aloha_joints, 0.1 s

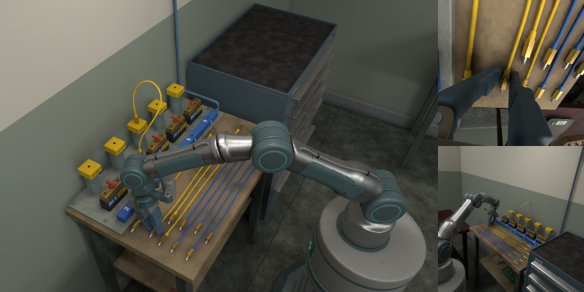R joints -27 54 57 7 79 -63, 618 327 12, -22 2 -98, -98 4 22, 20. Torso joints 27. Base. Camera 175 866 1051, 30 -65 -70, -90 -44 3
[-0.466, 0.947, 1.001, 0.116, 1.377, -1.099, 0.22, 0.027, 0.000, 0.000, 0.000]

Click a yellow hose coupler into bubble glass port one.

[-0.466, 0.950, 1.005, 0.116, 1.372, -1.099, 0.00, 0.027, 0.000, 0.000, 0.000]
